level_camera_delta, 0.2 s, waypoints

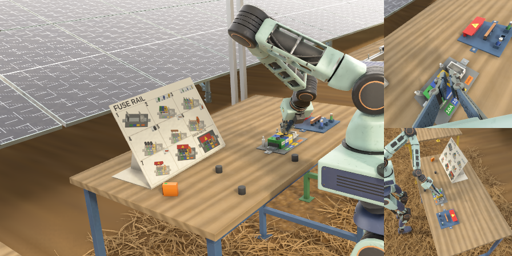R 310 576 1597, -11 71 70, 99 -1 16, 9. Base. Camera 1491, -3 32 95, 100 8 0

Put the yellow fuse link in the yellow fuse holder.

R500501500500500500508 B500500500
